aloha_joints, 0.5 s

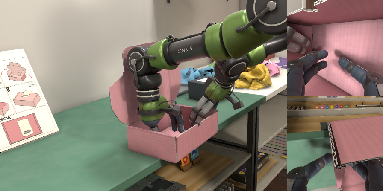R joints -42 -2 79 -41 -89 -25, 445 -40 851, 51 7 -86, 9 99 13, 19, tips 0 -13 142, 12 25 147, -12 22 146. L joints -10 12 64 -4 -80 -94, 480 77 844, -20 -56 -80, 16 79 -60, 20, tips 0 15 143, 12 -23 147, -12 -22 147. Torso joints 798. Base. Camera 113 851 1189, 49 -83 -26, -87 -49 -6
[-0.167, 0.217, 1.113, -0.064, -1.399, -1.641, 0.16, 0.000, 0.015, 0.143, 0.012, -0.023, 0.147, -0.012, -0.022, 0.147, -0.737, -0.038, 1.387, -0.711, -1.546, -0.430, 0.15, 0.000, -0.013, 0.142, 0.012, 0.025, 0.147, -0.012, 0.022, 0.146, 0.798, 0.000, 0.000, 0.000]

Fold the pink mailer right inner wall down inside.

[-0.167, 0.226, 1.067, -0.069, -1.377, -1.638, 0.50, 0.000, 0.057, 0.147, 0.012, -0.023, 0.147, -0.012, -0.023, 0.147, -0.804, 0.116, 1.168, -0.789, -1.759, -0.376, 0.03, 0.000, -0.006, 0.140, 0.012, 0.008, 0.142, -0.012, 0.008, 0.142, 0.797, 0.000, 0.000, 0.000]
